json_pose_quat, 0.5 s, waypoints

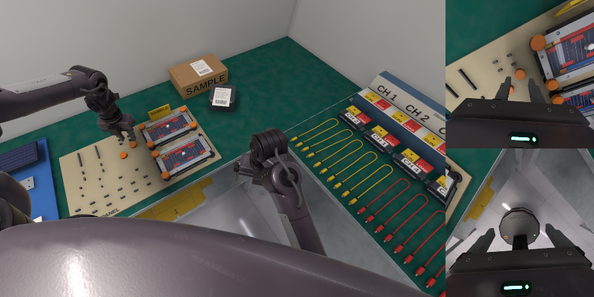R 374 -33 142, 0 0 -100, 0 -100 0, 110. L 482 489 66, -1 -1 -100, 24 -97 0, 37. Camera 122 18 721, 51 11 -85, 21 -98 0
{"right": {"position": [0.374, -0.033, 0.142], "rotation": [0.001, 1.000, 0.000, -0.001], "gripper": 0.110}, "left": {"position": [0.482, 0.489, 0.066], "rotation": [0.002, 0.993, 0.119, -0.003], "gripper": 0.037}}

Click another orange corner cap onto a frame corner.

{"left": {"position": [0.482, 0.488, 0.026], "rotation": [-0.002, 0.993, 0.120, 0.000]}}
